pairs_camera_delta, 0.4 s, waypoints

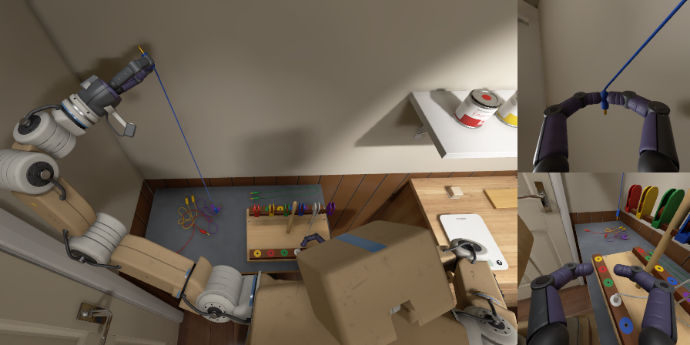R 133 256 864, -91 -7 40, 30 -78 55, 27, tips 0 -22 130, 0 21 131. L -204 -218 510, 73 -65 19, -38 -15 91, 4, tips 0 12 128, 0 -9 129. Base. Camera 1012, 0 -57 -82

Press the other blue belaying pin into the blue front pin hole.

R: position x=+0 y=+0 z=+0 thumb thumb_x=+0 thumb_y=-1 thumb_z=+0 index index_x=+0 index_y=+1 index_z=+0 | L: position x=+2 y=+0 z=+1 rotation rx=+0.1 ry=-0.1 rz=+0.0 grip=-4 thumb thumb_x=+0 thumb_y=-16 thumb_z=-12 index index_x=+0 index_y=+25 index_z=-20 | base forward=+0 left=+0 turn_left=+0.0
